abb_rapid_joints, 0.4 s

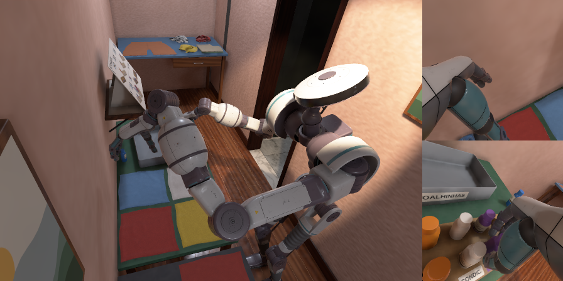R joints -1 39 40 115 27 -82 33, 440 -715 65, 0 0 -100, 67 -74 0, 40, tips 21 28 153, 30 88 155, 5 88 154. L joints 101 9 -53 89 41 -108 56, 784 -101 446, 0 0 -100, -100 0 0, 119, tips 22 14 152, 30 -130 154, 6 -130 154. Torso joints 496. Base. Camera 758 682 1110, -26 -74 -62, -96 28 7
T_ROB_R: MoveAbsJ [-0.9,38.6,40.1,114.7,26.9,-81.7,32.8], vmax, fine, tool0;
T_ROB_R: g_MoveTo 39.5;
T_ROB_R: Set_thumb [21.0,28.0,153.2];
T_ROB_R: Set_index [30.0,87.7,154.8];
T_ROB_R: Set_middle [5.3,88.1,154.4];
T_ROB_L: MoveAbsJ [100.8,9.3,-52.7,89.3,40.5,-108.0,55.7], vmax, fine, tool0;
T_ROB_L: g_MoveTo 119.0;
T_ROB_L: Set_thumb [21.6,13.5,151.9];
T_ROB_L: Set_index [29.9,-129.7,153.6];
T_ROB_L: Set_middle [5.8,-130.2,154.5];
Set_torso [496.3];
Set_base [0.0,0.0,0.0];

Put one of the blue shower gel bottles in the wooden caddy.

T_ROB_R: MoveAbsJ [-0.8,39.0,40.5,115.1,27.3,-82.6,32.9], vmax, fine, tool0;
T_ROB_R: g_MoveTo 48.5;
T_ROB_R: Set_thumb [20.9,23.2,153.1];
T_ROB_R: Set_index [30.1,92.9,154.8];
T_ROB_R: Set_middle [6.2,92.8,154.4];
